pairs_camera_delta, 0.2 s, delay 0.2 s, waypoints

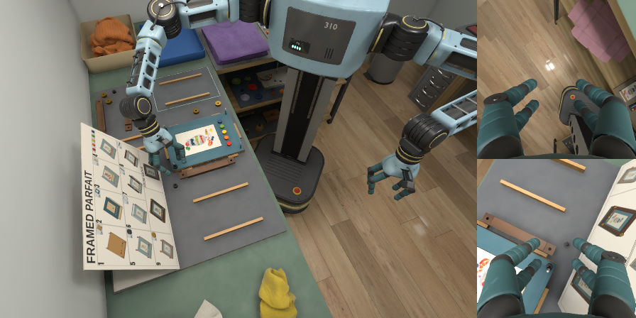R -219 18 881, 34 75 57, -70 61 -39, 47, tips 19 -32 132, 19 32 131, -19 32 131, -19 -32 131. L 430 88 782, -5 69 72, -97 -22 14, 56, tips 19 36 131, 19 -36 131, -19 -36 131, -19 36 131. Base. Camera 1636, -1 -54 -84

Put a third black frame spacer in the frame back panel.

R: position x=-4 y=+17 z=-11 rotation rx=-5.2 ry=+15.7 rz=+18.5 grip=+1 thumb thumb_x=+0 thumb_y=+0 thumb_z=+0 index index_x=+0 index_y=+0 index_z=+0 middle middle_x=+0 middle_y=+0 middle_z=+0 ring ring_x=+0 ring_y=+0 ring_z=+0 | L: position x=+0 y=+0 z=+0 grip=+1 thumb thumb_x=+0 thumb_y=+1 thumb_z=+0 index index_x=+0 index_y=+0 index_z=+0 middle middle_x=+0 middle_y=+0 middle_z=+0 ring ring_x=+0 ring_y=+0 ring_z=-1 | base forward=+0 left=+0 turn_left=+0.0
